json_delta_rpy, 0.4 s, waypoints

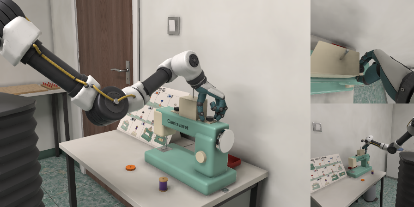R 550 -530 255, 0 0 -100, 73 -68 0, 41, tips 15 19 125, 24 74 125, 6 75 125, -10 40 66, -22 39 59. Base. Camera -429 -879 559, 84 49 -24, 51 -86 1

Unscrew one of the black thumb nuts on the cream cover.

{"arm": {"position": {"x": -0.2, "y": 0.0, "z": -0.1}, "grip": 0.31, "thumb": {"thumb_x": 0.0, "thumb_y": 6.0, "thumb_z": 0.0}, "index": {"index_x": 0.0, "index_y": -5.9, "index_z": 0.0}, "middle": {"middle_x": 0.0, "middle_y": -4.0, "middle_z": 0.0}, "ring": {"ring_x": 0.0, "ring_y": -0.1, "ring_z": 0.0}, "little": {"little_x": 0.2, "little_y": 0.0, "little_z": 0.0}}, "base": {"forward": -0.1, "left": -0.1, "turn_left": 0.0}}
